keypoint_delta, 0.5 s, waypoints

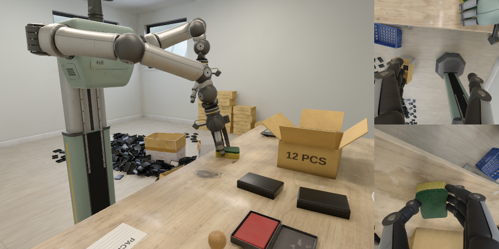R 141 308 918, 27 96 -1, 16 -3 99, 46, tips 0 -37 145, 23 26 147, 0 26 147, -23 25 147. L 68 122 1120, 0 100 0, -59 0 -81, 126, tips 0 76 145, 23 -74 147, 0 -74 147, -23 -74 147. Camera 340, 0 22 98, 100 1 0

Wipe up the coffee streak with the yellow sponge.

R452505426503499515498500485t500505500i500497499m500497500r500498500 L500500500500500499500500499
